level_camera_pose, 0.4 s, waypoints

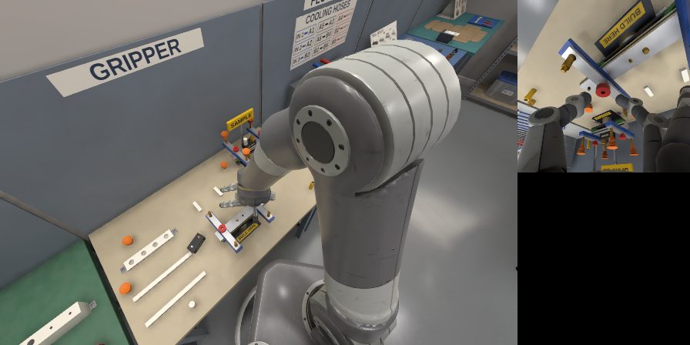R -16 719 405, -1 93 35, -100 -1 0, 42, tips 0 -34 175, 30 124 157, 0 32 178, -30 124 157. Base. Camera 1725, 0 80 59, 100 0 0
R496680351499593535400499500042t500500500i500500500m500500500r500500500 B500500500

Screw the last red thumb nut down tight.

R496674352488597523410499456042t500499500i500501499
